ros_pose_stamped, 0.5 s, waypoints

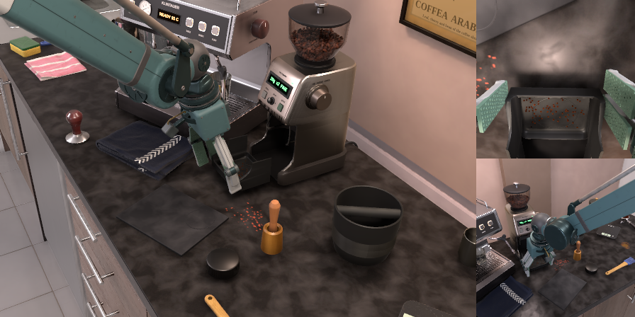R 840 440 43, 24 1 -97, -8 100 0, 123. Camera 419 -577 830, 34 75 -56, 92 -40 2
pose: {position: {x: 0.8400, y: 0.4405, z: 0.0425}, orientation: {x: -0.040, y: 0.992, z: 0.003, w: 0.121}}
gripper: {position: 0.1233}

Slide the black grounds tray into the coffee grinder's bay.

pose: {position: {x: 0.8690, y: 0.4429, z: 0.0400}, orientation: {x: -0.040, y: 0.991, z: 0.003, w: 0.126}}
gripper: {position: 0.1192}
